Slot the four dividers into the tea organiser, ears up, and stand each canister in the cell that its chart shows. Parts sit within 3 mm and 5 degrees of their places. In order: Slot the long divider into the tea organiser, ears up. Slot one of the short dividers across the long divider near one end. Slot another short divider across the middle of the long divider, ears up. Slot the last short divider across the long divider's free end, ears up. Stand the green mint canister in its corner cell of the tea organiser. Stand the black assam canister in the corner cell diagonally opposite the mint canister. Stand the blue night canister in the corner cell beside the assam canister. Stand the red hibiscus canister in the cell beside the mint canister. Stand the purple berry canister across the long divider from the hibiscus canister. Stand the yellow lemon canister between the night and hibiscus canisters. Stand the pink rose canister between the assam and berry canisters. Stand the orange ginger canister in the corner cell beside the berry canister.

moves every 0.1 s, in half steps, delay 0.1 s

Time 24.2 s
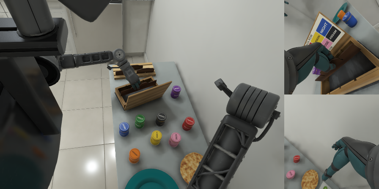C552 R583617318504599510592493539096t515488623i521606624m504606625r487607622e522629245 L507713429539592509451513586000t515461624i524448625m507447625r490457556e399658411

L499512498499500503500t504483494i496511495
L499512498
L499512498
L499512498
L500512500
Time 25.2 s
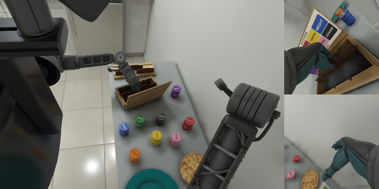C552 R583617318504599510592493539096t515488623i521606624m504606625r487607622e522629245 L507719428537593508450512586000t515461624i523448625m507447625r490457556e400659410

L497514499
L499514498
L500512500i498510496
L500510500498500501500
L500510500
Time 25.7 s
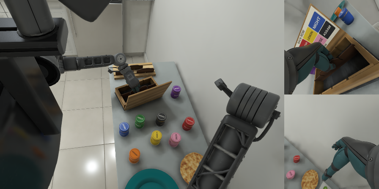C552 R583617318504599510592493539096t515488623i521606624m504606625r487607622e522629245 L507722429536593508450512586000t515461624i523448625m507447625r490457556e402660410

L499508498
L499504498
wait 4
L500502500t502491497i499505498m499503499
Lt500499500i500501500m500501500
Lt500502500i500498500m500498500
Lt500504500i500496500m500496500
L500504500t500507499i500489500m500491499r500501502
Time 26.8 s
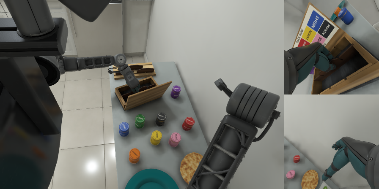C552 R583617318504599510592493539096t515488623i521606624m504606625r487607622e522629245 L507723428536593508450512586003t515464624i524447625m507445625r490457556e402661410

L500498500t500507500m500492500r500501505
L500484500t500503500i500494500m500495500r500501505
L499468503500498500500r500501506
L499462506496488498500r500501505
L498464508491476497500r500501504
